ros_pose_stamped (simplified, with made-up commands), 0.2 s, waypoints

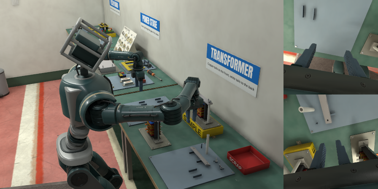R 527 -181 982, 0 0 -100, -100 0 0, 25. L 406 296 996, 0 0 -100, 0 -100 0, 67. Base. Camera -149 -1358 1776, 29 85 -43, 94 -34 -4
right_pose: {position: {x: 0.5271, y: -0.1811, z: 0.9825}, orientation: {x: -0.706, y: 0.708, z: 0.002, w: 0.000}}
right_gripper: {position: 0.0249}
left_pose: {position: {x: 0.4063, y: 0.2960, z: 0.9965}, orientation: {x: 1.000, y: -0.002, z: -0.001, w: 0.000}}
left_gripper: {position: 0.0673}
base: {forward: 0.0000, left: 0.0000, turn_left: 0.000}

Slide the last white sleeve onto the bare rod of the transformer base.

right_pose: {position: {x: 0.5551, y: -0.2251, z: 0.9805}, orientation: {x: -0.705, y: 0.709, z: -0.003, w: 0.000}}
left_pose: {position: {x: 0.4063, y: 0.2955, z: 0.9971}, orientation: {x: 1.000, y: 0.000, z: 0.000, w: -0.001}}
base: {forward: 0.0005, left: 0.0000, turn_left: 0.000}
